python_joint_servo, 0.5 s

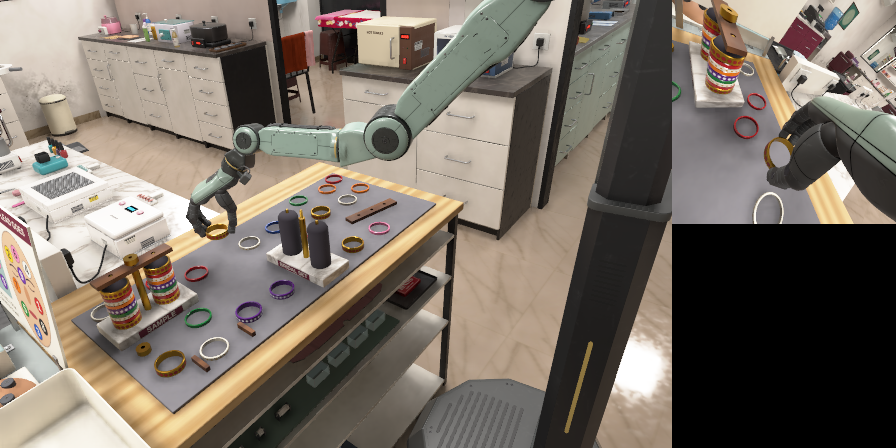R joints -13 35 56 15 -56 -26, 766 221 98, 2 0 -100, 83 56 1, 54, tips 19 18 149, 28 91 150, 5 91 150, -16 85 145. Torso joints 773. Base. Camera -92 942 723, 48 -71 -51, -85 -52 -7
arm.servo_j([-0.224, 0.615, 0.970, 0.267, -0.974, -0.453])
arm.gripper.move(0.054)
arm.move_thumb(0.019, 0.018, 0.149)
arm.move_index(0.028, 0.091, 0.150)
arm.move_middle(0.005, 0.091, 0.150)
arm.move_ring(-0.016, 0.085, 0.145)
torso.move(0.773)
base.move(0.000, 0.000, 0.000)

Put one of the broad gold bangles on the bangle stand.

arm.servo_j([-0.140, 0.485, 1.389, 0.448, -1.397, -0.748])
arm.gripper.move(0.039)
arm.move_thumb(0.020, 0.025, 0.149)
arm.move_index(0.027, 0.087, 0.150)
arm.move_middle(0.005, 0.088, 0.150)
